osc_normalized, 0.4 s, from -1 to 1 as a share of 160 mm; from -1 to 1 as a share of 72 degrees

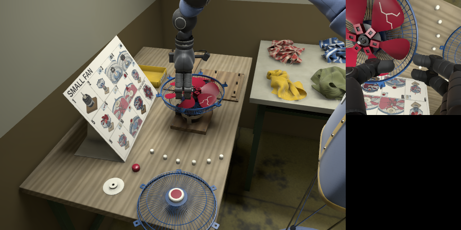R 657 -13 196, 1 6 -100, -36 93 5, 31, tips 0 -27 159, 15 26 160, -15 26 160. Base. Camera 316 779 782, 35 -70 -62, -91 -41 -4

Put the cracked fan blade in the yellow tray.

[-0.180, -0.442, -0.096, 0.015, 0.013, -0.326, 0.59, 0.000, 0.000, 0.000, 0.000, 0.000, 0.000, 0.000, 0.000, 0.000, 0.000, 0.000, 0.001]
